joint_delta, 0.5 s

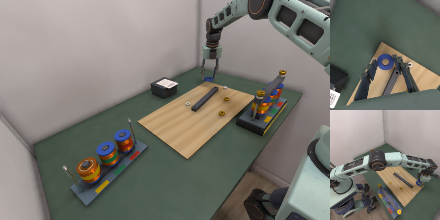R joints 33 64 0 47 -2 60 13, 630 -396 879, 11 -11 -99, -71 -71 0, 56. Torso joints 349. Base. Camera 129 384 1276, 64 -52 -57, -68 -73 -9

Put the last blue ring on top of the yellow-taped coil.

R422343489709496453576494 B500500500
